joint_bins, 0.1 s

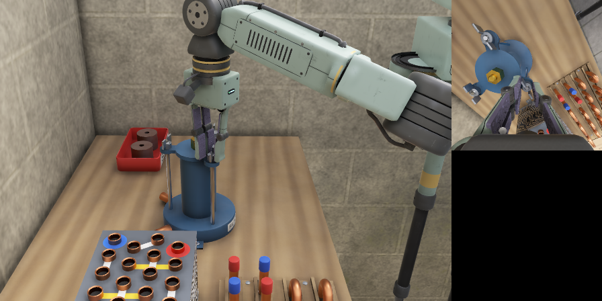R joints -78 107 70 102 -112 -105 93, 641 183 191, 0 0 -100, -84 54 0, 21. Torso joints 619. Base. Camera 563 933 568, 6 -89 -45, -100 -7 0

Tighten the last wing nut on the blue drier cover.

128 128 128 128 128 128 128 45 128 128 128 128
